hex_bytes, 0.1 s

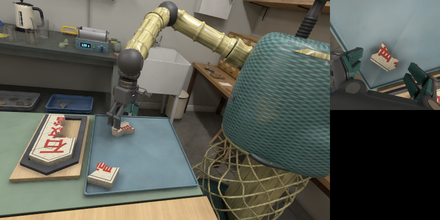R -80 417 605, -1 100 0, -41 0 -91, 108. Camera 1306, 10 49 87, 98 -21 0

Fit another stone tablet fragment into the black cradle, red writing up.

8077FD86E80180381D210
